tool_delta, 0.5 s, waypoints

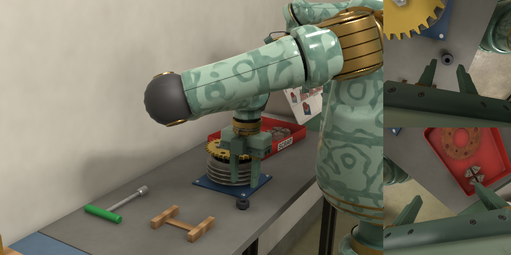R 305 349 1450, 0 100 0, -44 0 90, 110. L 127 489 1071, 0 100 0, 83 0 -56, 42. Base. Camera 1402, 0 32 95, 100 0 0

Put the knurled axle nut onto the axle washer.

R500500500 L494502555500500499500 B500500500
